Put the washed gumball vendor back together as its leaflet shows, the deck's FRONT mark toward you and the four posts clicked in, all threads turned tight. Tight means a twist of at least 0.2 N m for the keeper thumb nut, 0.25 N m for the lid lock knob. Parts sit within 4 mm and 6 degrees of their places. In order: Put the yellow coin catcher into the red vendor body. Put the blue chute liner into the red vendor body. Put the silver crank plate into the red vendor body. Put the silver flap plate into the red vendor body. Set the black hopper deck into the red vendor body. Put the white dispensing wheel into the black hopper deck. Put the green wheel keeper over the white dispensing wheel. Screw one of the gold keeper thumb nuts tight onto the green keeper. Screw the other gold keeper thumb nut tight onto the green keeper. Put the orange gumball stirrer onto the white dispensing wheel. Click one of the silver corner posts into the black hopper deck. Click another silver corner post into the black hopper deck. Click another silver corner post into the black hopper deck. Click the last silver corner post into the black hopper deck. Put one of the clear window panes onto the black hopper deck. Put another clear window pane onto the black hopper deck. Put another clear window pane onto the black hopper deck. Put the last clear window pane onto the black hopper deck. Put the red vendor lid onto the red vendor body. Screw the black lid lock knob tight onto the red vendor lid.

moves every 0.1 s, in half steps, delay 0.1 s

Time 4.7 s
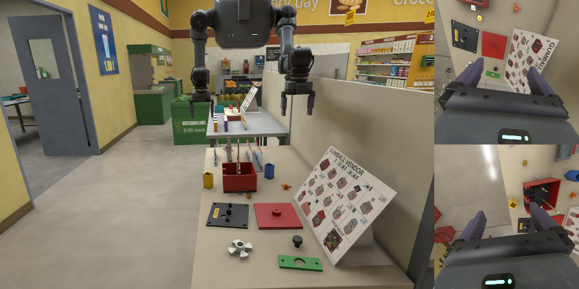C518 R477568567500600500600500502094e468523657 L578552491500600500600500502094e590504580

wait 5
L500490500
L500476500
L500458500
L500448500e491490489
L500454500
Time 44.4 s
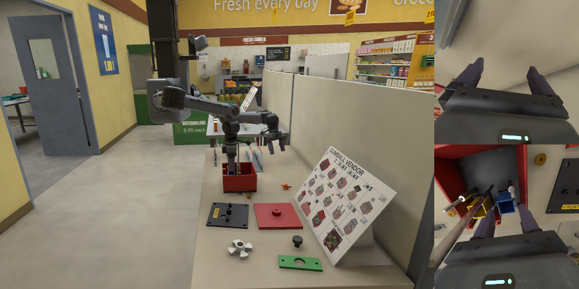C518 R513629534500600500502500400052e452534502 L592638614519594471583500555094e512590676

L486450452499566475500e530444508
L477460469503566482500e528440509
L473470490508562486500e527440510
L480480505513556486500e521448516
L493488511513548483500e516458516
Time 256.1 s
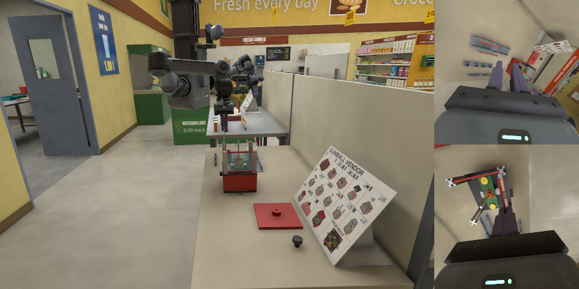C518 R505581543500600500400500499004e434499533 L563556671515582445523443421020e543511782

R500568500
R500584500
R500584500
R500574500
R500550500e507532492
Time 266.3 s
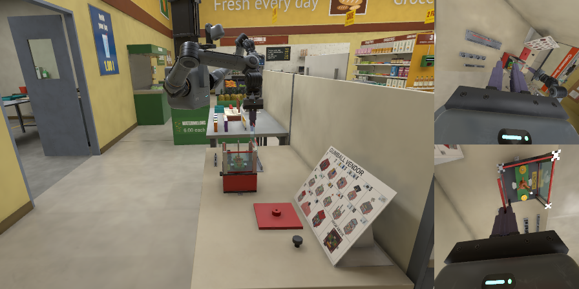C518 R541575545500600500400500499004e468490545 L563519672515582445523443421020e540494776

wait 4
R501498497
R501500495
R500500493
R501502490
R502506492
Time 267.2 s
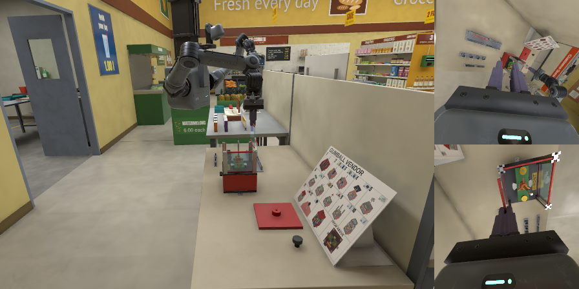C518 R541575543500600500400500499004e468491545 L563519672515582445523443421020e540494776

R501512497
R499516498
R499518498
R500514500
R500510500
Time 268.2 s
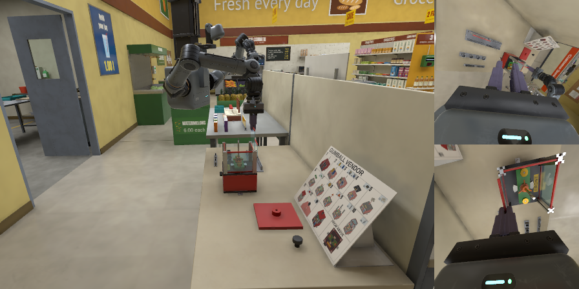C518 R541582543500600500400500499004e469494544 L563519672515582445523443421020e540494776

R500568500
R500584500e512552481
R500584500e513554483
R500574500e511550487
R500550500e507542489
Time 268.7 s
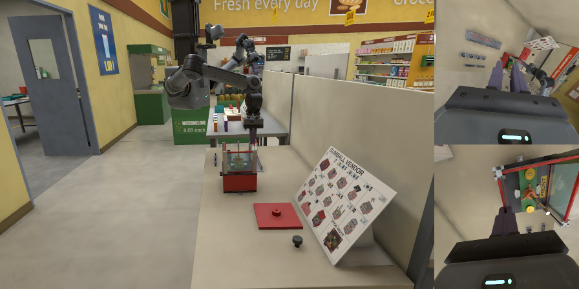C518 R541601543499600500400499499004e472504541 L563519672515582445523443421020e540494776

R500528500e502526492
R500510500
R500502500
hold
hold
R500502500500500500513
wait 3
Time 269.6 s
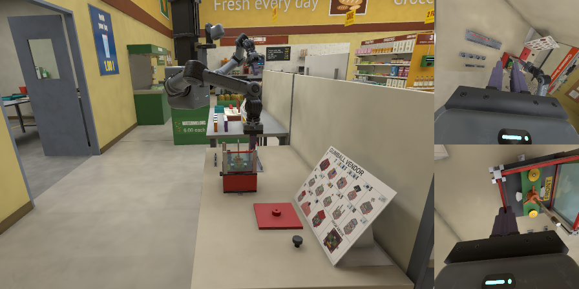C518 R541606543500600500400500499004e472510539 L563519672515582445523443421020e540494776

hold
hold
R500490500
R500474500
R503460512
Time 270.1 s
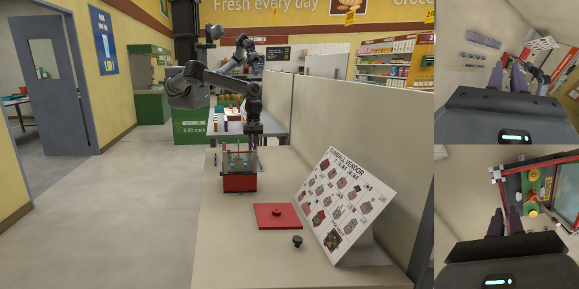C518 R541606543500600500400500499017e472509539 L563519672515582445523443421020e540494776

R506450531
R511458556
R518476582
R519494600501500502510
R519502605e544492532
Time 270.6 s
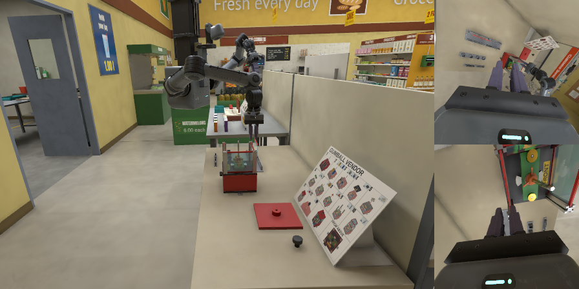C518 R544595558500600500400500499017e476505543 L563519671515582445523443421020e540494776

R520508606500500500500
R521516604
R521526604
R520532602
R520536602e557516550
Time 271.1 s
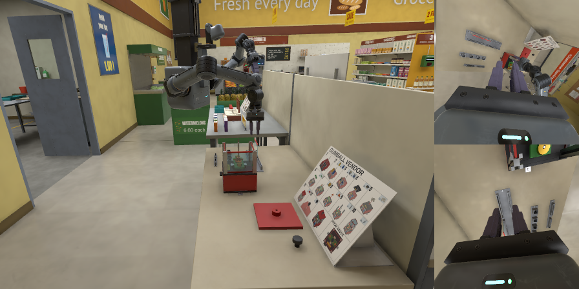C518 R549599584500600500400500499027e488506551 L563519672515582445523443421020e540494776

R520536599
R519536600
R519534600
R521534601
R521536601
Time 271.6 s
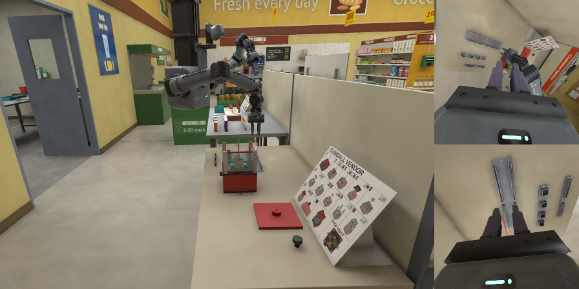C518 R555610615499600500400499499027e506514571 L563519671515582445523443421020e540494776

R519536600e542526577
R518534596e536524578
R516528579e528522572
R510518554
R505508529
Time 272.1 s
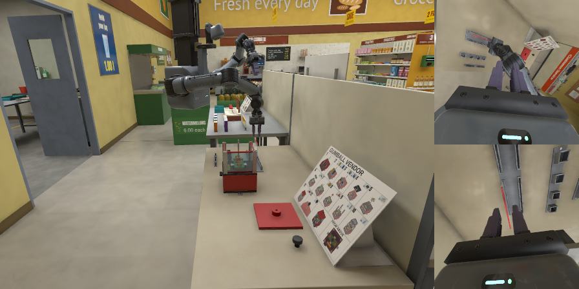C518 R560618639499600500400499499027e515520589 L563519672515582445523443421020e540494776

R502504511
R501502502
hold
hold
hold
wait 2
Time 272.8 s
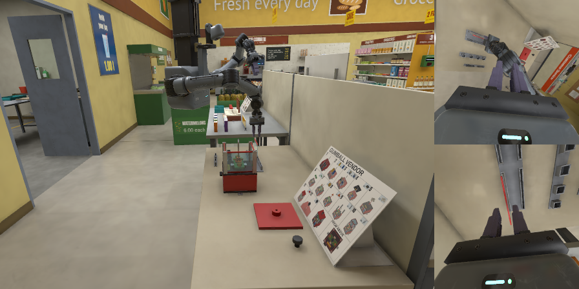C518 R560619643500600500400500499027e516521592 L563519672515582445523443421020e540494776

R500514500
R498528501
R497542502
R498550501
R501542502
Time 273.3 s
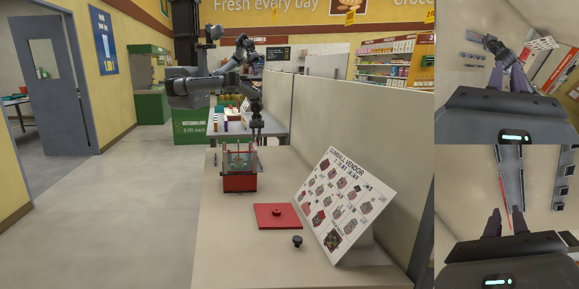C518 R560627643499600500400499499027e516525593 L563519672515582445523443421020e540494776

R501526502499498498500
R500514500
hold
hold
R502498499500502500474
hold
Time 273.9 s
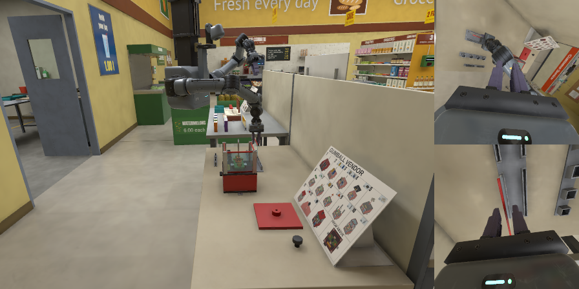C518 R560632643500600500400500498027e517529594 L563519672515582445523443421020e540494776

R500500500
hold
hold
hold
hold
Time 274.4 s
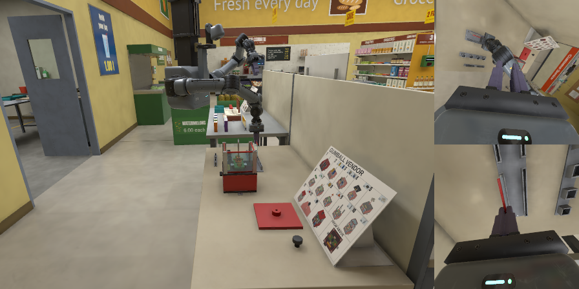C518 R560632643500600500400500499004e517529594 L563519672515582445523443421020e540494776

hold
R500486500
R499466498500498500500
R498442492500496500500
R493428483500492500500
R484430465500480500500e481442460
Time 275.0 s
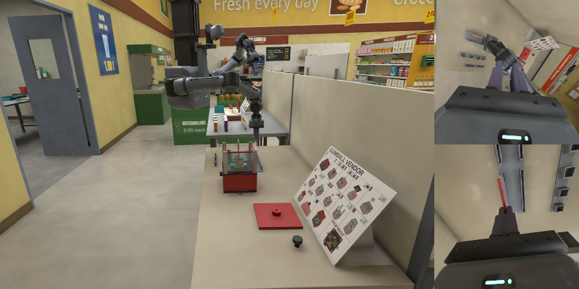C518 R560622642501600500400501496004e516524592 L563519672515582445523443421020e540494776

R475438450501472502500e475440452
R471446438499468503500e469450442
R469450435498464501500e464458438
R468452433500462500500e459454441
R468454433500464500500
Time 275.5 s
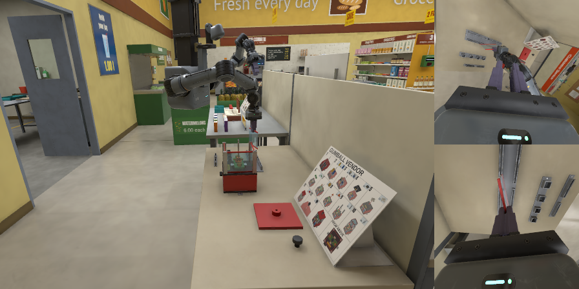C518 R551605625501600500407501464004e506507574 L563519672515582445523443421020e540494776

R468452433500464500500
R468452433499464503500
R468454433498464501500
R469454435500464500500
R468452433500464500500e439464459
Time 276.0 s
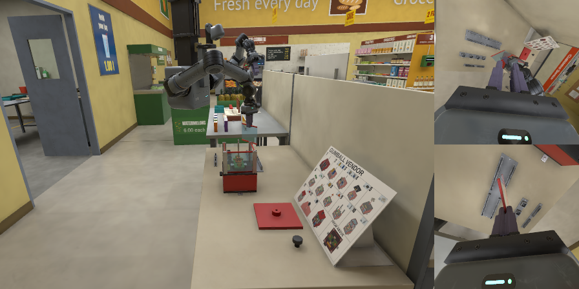C518 R543593608501600500423500436004e494499562 L563519672515582445523443421020e540494776

R468452433500464500500e437464463
R469452435500464500500e436468465
R468452433499464503500
R468452433498464501500
R468454433500462500500
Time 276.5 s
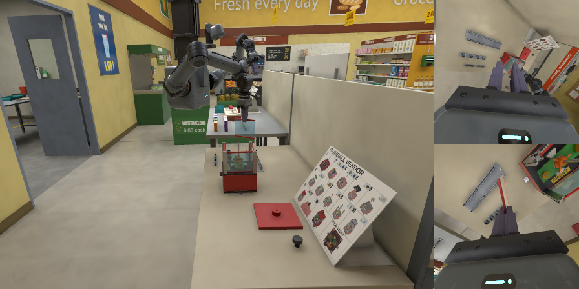C518 R534579589500600500450500414004e476490551 L563519672515582445523443421020e540494776

R468460433500462500500
R470468432500464500500
R469480435500464500500e446494483
R470492436498464501500
R472504440498468501500
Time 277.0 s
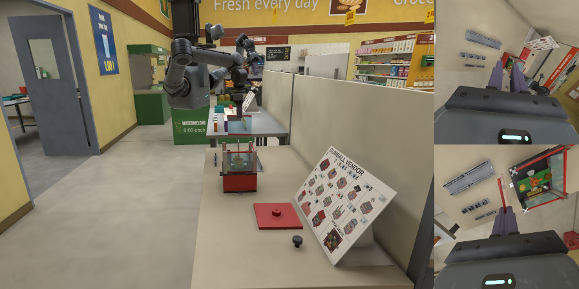C518 R526571570501600501484501401004e459487544 L563519672515582445523443421020e540494776

R477514449500474500500
R485518467500482500500
R494518485500490500500
R498512497
hold
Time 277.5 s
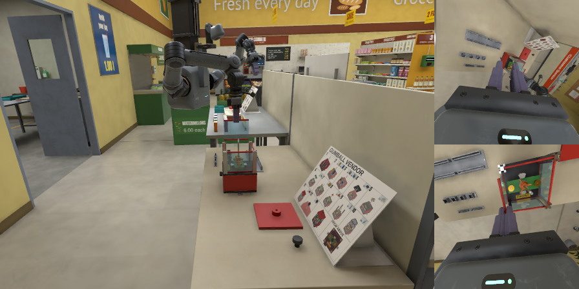C518 R521575561500600501502501400004e451490539 L563519672515582445523443421020e540494776

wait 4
R502500499
R504500500
R507500500498500501500
R507502500
R504508500
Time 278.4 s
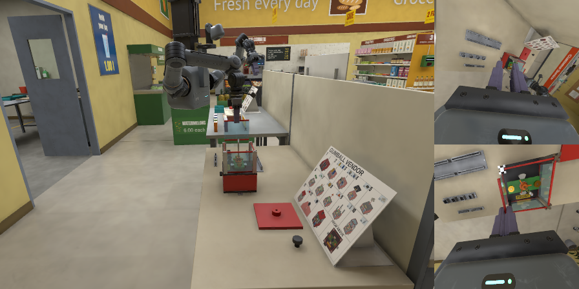C518 R522575561500600500502500400004e453490540 L563519672515582445523443421020e540494776

R502514499
R500518500
R500518500
R500514500
R500508500
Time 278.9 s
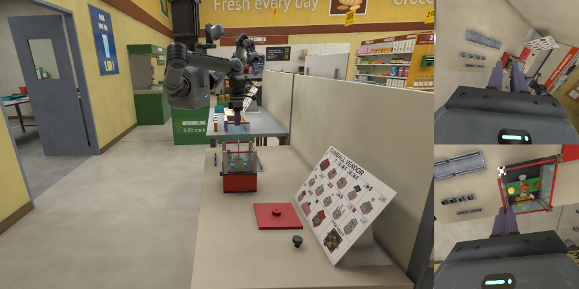C518 R523579561500600500502500400004e454491539 L563519672515582445523443421020e540494776

R500504500
hold
hold
hold
R500518500
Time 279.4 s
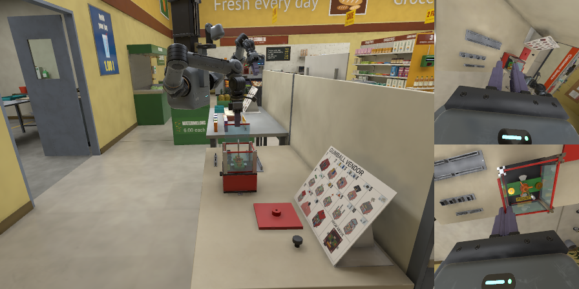C518 R523580561500600500502500400004e454492539 L563519672515582445523443421020e540494776

R500542500e511512498
R500568500e518522494
R500584500e521544485
R500584500e518556480
R500574500e517550486
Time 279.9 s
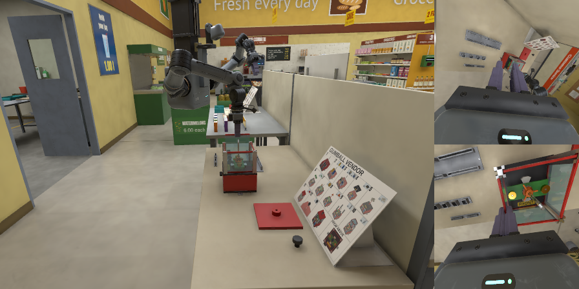C518 R523597561500600500502500400004e458498537 L563519672515582445523443421020e540494776

R500548500e512534493
R500526500e504522495
R500510500
hold
hold
R500504500500500500513
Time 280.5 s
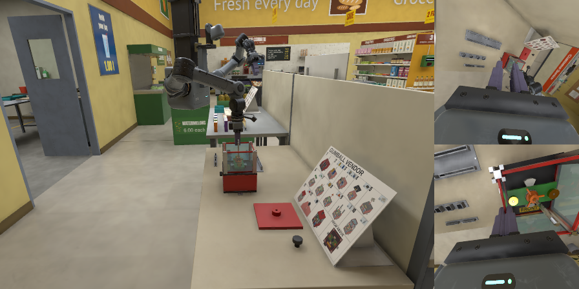C518 R523606561500600500502500400004e461507535 L563519671515582445523443421020e540494776

hold
hold
hold
hold
R500498500
R500490500 L497506495503500501500
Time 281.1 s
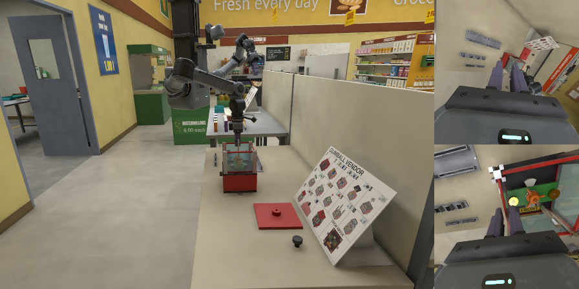C518 R523607561500600500502500400017e461507535 L563519672515582445523443421020e540494776

R500476500 L495516487508500502500
R500458507 L488534475514500504500e504466470
R498438520 L480554461522500506500e508452449
R494428541 L472570452530500508500e521448421
R493428560 L469576446533500509500e517442402
